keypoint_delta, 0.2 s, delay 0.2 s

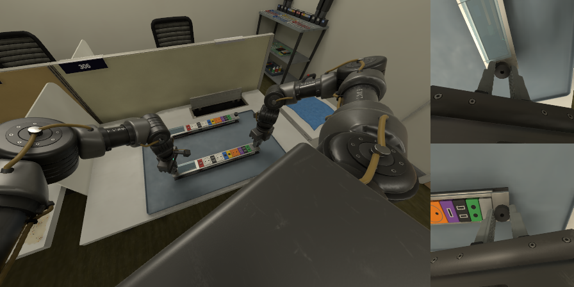R 227 622 469, 0 100 0, 87 0 49, 25. L -197 621 316, 1 100 0, -17 0 -98, 24. Base. Head -36 53. Camera 686, 0 80 60, 100 0 0

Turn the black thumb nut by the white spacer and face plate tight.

R500499501501501535499501465 L500499500473501524527500476 B500500500
